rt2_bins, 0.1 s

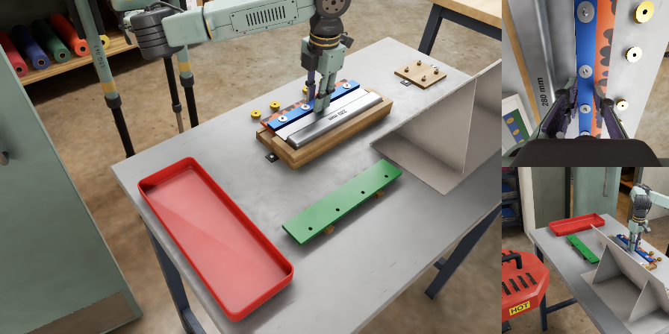R 741 276 55, 0 0 -100, -98 -18 0, 26. Base. Camera 1336 -186 603, -62 30 -73, 45 89 -1

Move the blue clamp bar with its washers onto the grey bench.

0 128 128 130 128 128 128 223 128 128 128
